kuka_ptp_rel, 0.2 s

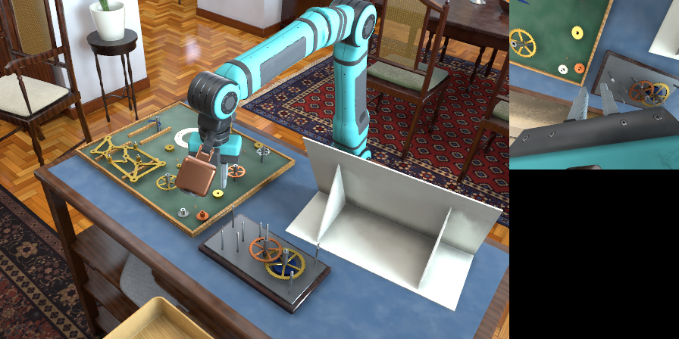R joints 5 12 84 0 84 -32, 780 -62 153, 0 1 -100, -46 89 0, 24. Base. Camera 1415 454 820, -66 -43 -61, -56 83 3

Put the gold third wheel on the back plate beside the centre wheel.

PTP_REL {A1 3.87, A2 0.12, A3 0.76, A4 0.19, A5 -0.82, A6 -3.91}
GRIP(26.1)
